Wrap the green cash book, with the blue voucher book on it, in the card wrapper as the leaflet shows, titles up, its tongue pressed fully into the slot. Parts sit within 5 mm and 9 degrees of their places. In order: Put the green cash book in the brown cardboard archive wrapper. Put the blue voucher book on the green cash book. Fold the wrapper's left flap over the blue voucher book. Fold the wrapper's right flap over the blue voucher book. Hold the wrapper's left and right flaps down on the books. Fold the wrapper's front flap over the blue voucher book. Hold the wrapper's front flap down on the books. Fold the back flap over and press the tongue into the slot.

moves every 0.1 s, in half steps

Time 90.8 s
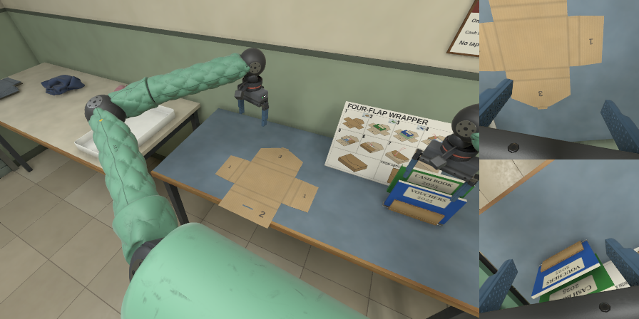C544 R627638359500600500432500573110e666599239 L506634445500600500432500573110e385602413

R499498497 L499496497
B500502501
B500506503
B500512506
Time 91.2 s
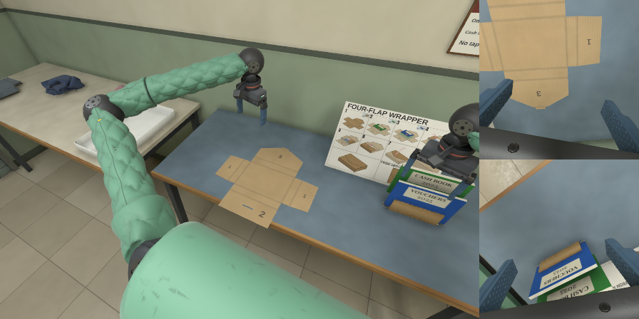C544 R625638361500600500431500573110e665599241 L503634446500600500431500573110e384602413

B501519509
B501525512
B500530515
B500536517
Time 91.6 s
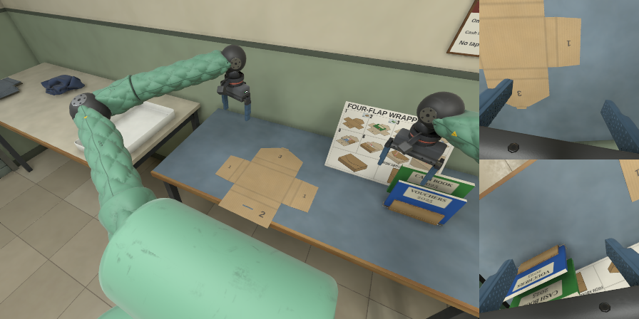C544 R612638375500600500429500570110e658599255 L487635456500600500428500570110e371602417

B501541520
R500496496 B501545522
B500548524
B500551525
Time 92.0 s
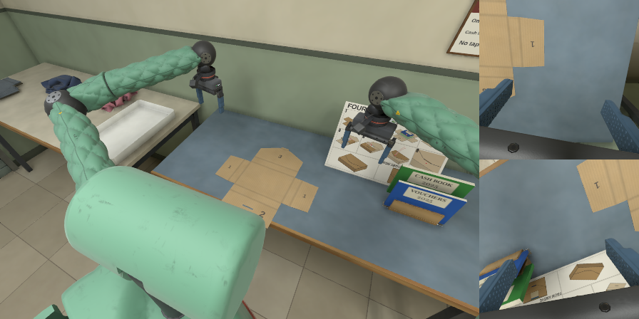C544 R589638398500600500424500565110e644599280 L459634470500600500424500565110e347602423

B500554527
B500555527
B500557528
B500555527
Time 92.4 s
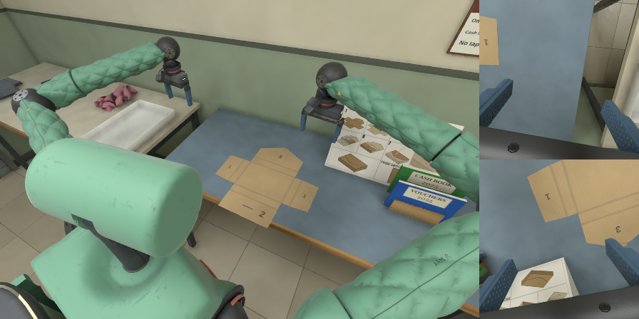C544 R559638423500600500419500559110e624599310 L424635485500600500419500559110e316602429

B501555527
B501553526
B500550525
B500549525
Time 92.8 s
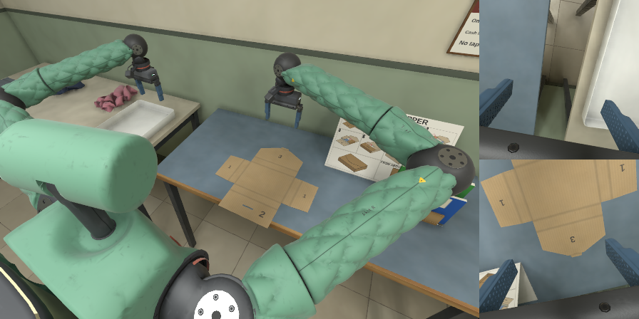C544 R530638445500600500415500552110e603599337 L390634496500600500415500552110e286602432

B500544522
B500540520
B501535517
B501530514
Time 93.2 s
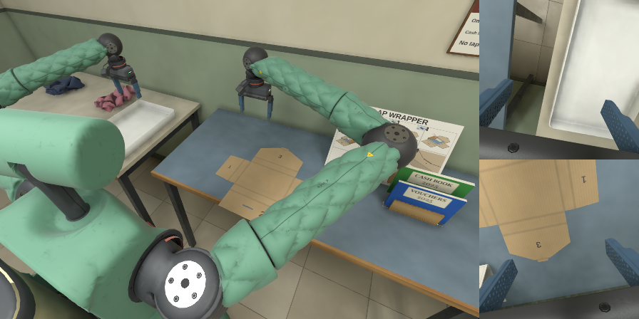C544 R507638460500600500412500547110e585599357 L364634502500600500412500547110e263602433

B500525512
B500518509
B500512506
hold
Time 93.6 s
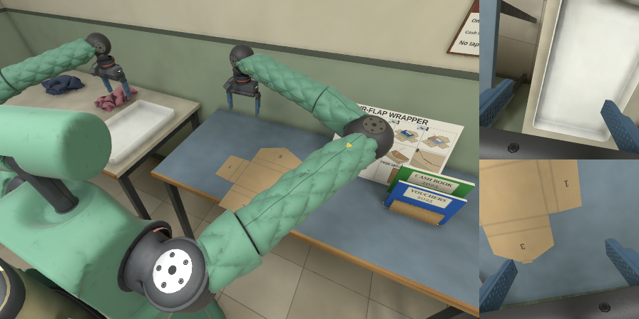C544 R497638465500600500411500545110e576599366 L353634505500600500411500545110e252602433

hold
hold
hold
hold
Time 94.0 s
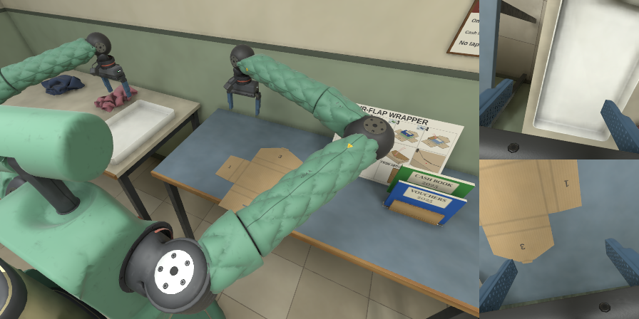C544 R497638465500600500411500545110e575599367 L354634504500600500411500545110e252602432

hold
Re493484505
Re490460497
Re490452494 L503494495
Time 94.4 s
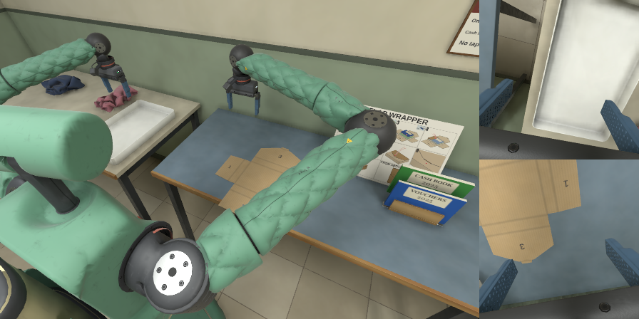C544 R497638465500600500411500545110e575594366 L353634505500600500411500545110e252602432

Re485450498
Re482448499
Re479448500
Re479450500
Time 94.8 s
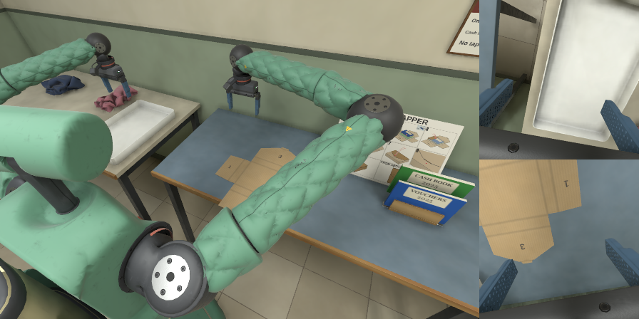C544 R497638465500600500411500545110e572582363 L354634505500600500411500545110e252602432

R502496497e481460501
Re487480506
hold
hold
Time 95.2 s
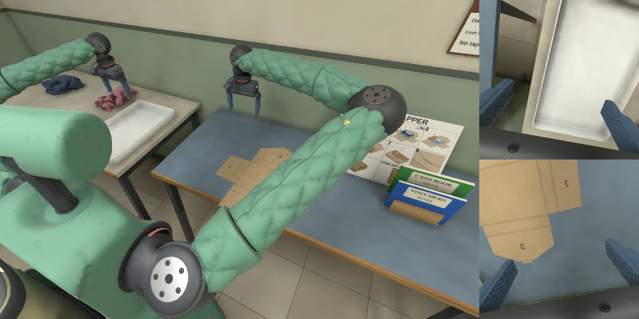C544 R497638465500600500411500545110e570576361 L354634504500600500411500545110e252602432

hold
hold
R541498478500512500460 L538506471498500496500
R583498458500524500460e536512447 L575514444496502491500
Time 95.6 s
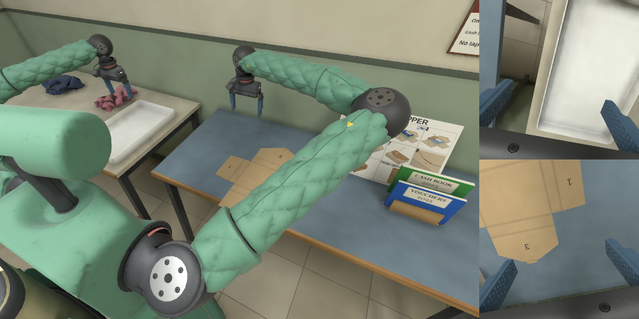C544 R503638463500600499414501551107e572576359 L359636501502600498411503545110e253601433

R606498446502530501460e541510429 L593516432494502490500
R599496449500528500460 L591514433494500490500
R596496452500528500476 L589518436494500490500e532490533
R595498453500530500500 L588522438494502487500e535490535
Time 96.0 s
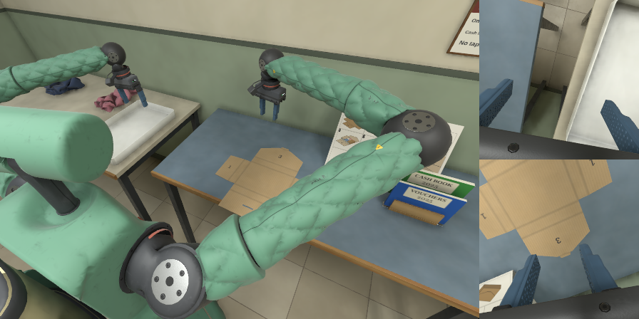C544 R525638452500600500426500568050e582579341 L378640487509599495412510546110e257598438

R595498453500528500500 L588520438494502487500e538482534
R598498451500528500500 L590518434494502487500e543474534
R599498449500528500500 L591518433494502490500e547476539
R599496449500530500500 L591516433494500490500e551472539
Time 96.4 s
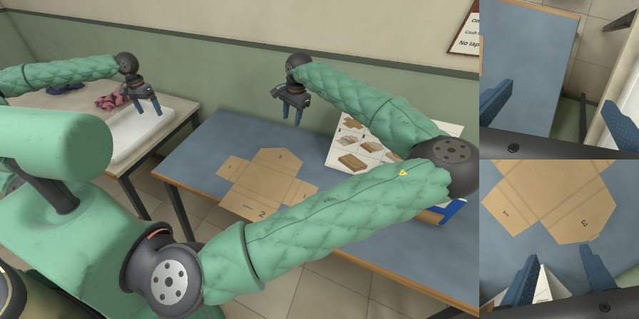C544 R546638442499600500443499582050e588583325 L397645474517598490413519546110e265594444

R597498453498528499500 L589518436494500487500e552474538
R597498453499528497500 L588520438494502487500e558472539
R595498453501528498500 L586518437493502489500
R596498452500528500500e513522450 L589516436495500488500
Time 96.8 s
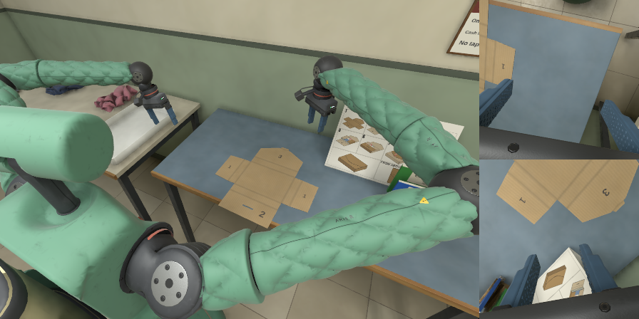C544 R567638433500600500461500592050e592587310 L416649461524596486416528546110e276588451

R598498451500528500500e510520455 L590518434495500488500
R596496452500530500500e508518458 L590518434494502487500
R594498451500530500500e507520460 L586518437494502487500
R595498453499528497500e506520462 L586518437494502487500
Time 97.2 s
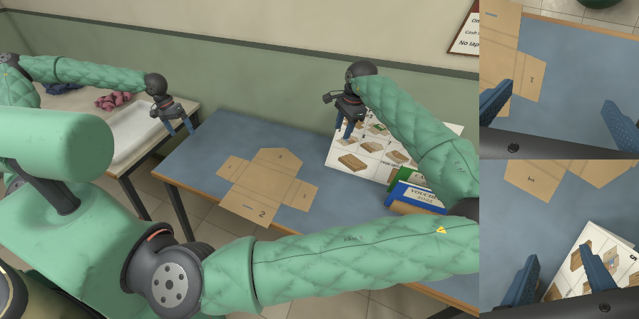C544 R588639422499600500483500598050e595592297 L435654447532593482419537545110e291583460

R592496454499528497500e505518473 L585518438494502490500
R592496454500528500500e504516474 L587518439495500488500
R595496453500528500500e504518474 L586518437494500487500
R593496452499528497500e502514480 L579514440494502487500
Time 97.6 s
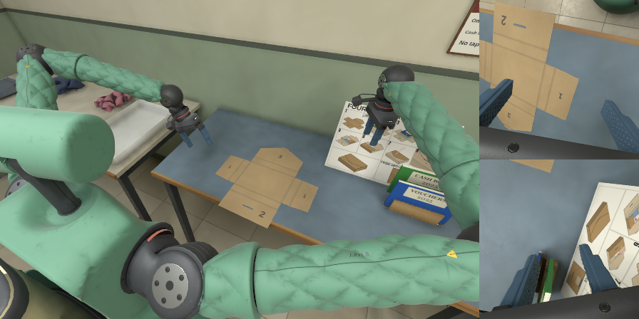C544 R610639413499600500504500600050e596596288 L454659434539590478422545544110e310579467

R590496453499528497500e502512485 L547508463
R592494454501528498500e503514488
R592494454501528498500e502510492
R590494453500528500500e501506498
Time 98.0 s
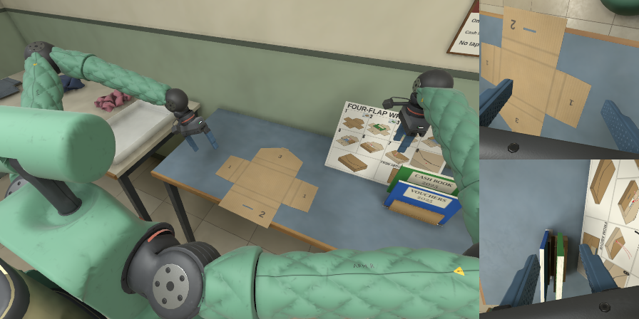C544 R630638403500600501525500597050e596599282 L458659431540588477423547544110e316578469

R595496453500530500500e501504503
R597500453499530497500
R596498454499528497500
R585496457500526500500 L498498499
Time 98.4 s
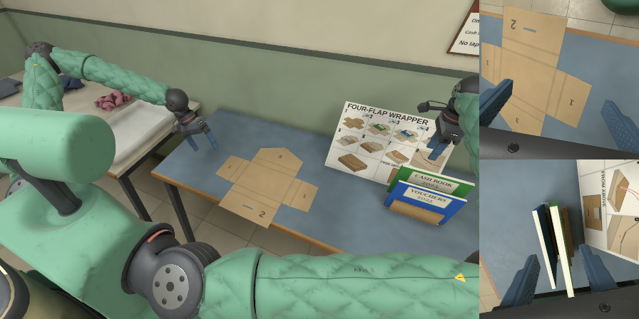C544 R652639393499600500545500589050e596601280 L459659431541588477423547544110e316579469

R551494472501516498500
R515494490499506497500
hold
hold
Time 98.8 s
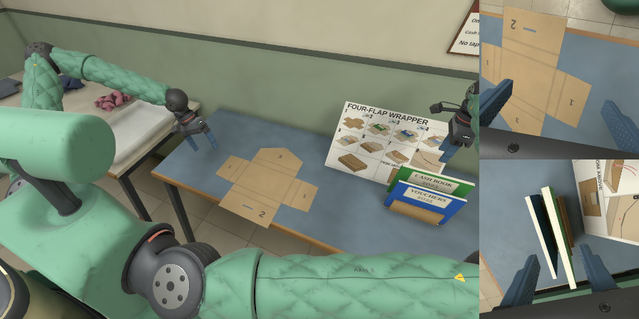C544 R656639391500600500550500587050e596601280 L458659431541588477423547544110e316579469

hold
hold
hold
R493492500 L495496497
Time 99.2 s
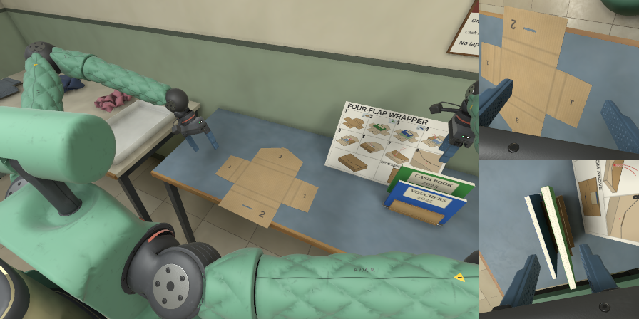C544 R656639391500600500550500587050e596601280 L459659431541588477423547544110e316579469

L494496499
hold
hold
hold
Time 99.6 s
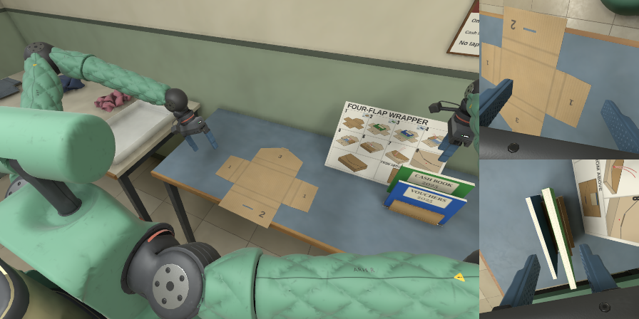C544 R656638391500600500550500587050e596601280 L458659431541588477423547544110e316579469

R510530492500498500500
R519564483500496500500e505516507
R523582481500496500500e504520505
R517578487e506520510
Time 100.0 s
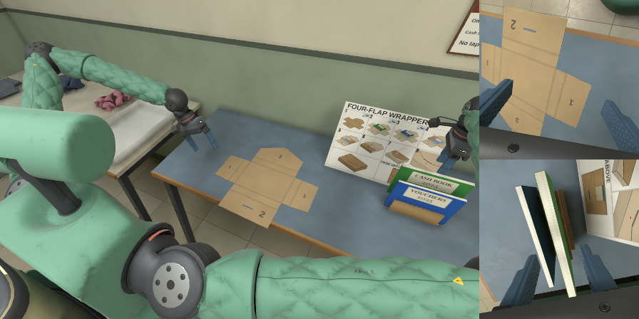C544 R660653388500600500548500588050e596604278 L458659431541588477423547544110e316579469

R507572492500498500500e504522509
R500564496500498500476e503514511
R497552498e504512516
R497538498
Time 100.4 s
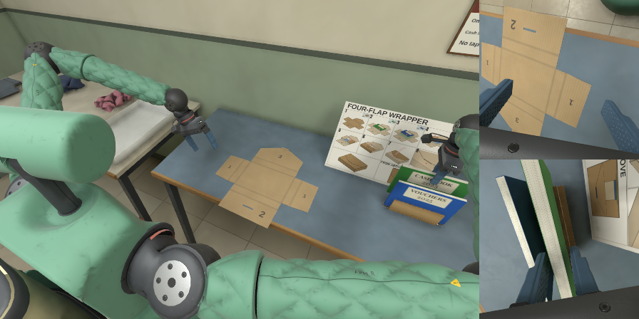C544 R661666388500600500547500588026e597608278 L458659431541588477423547544110e316579469

R497520498
hold
hold
R497496498501500498474
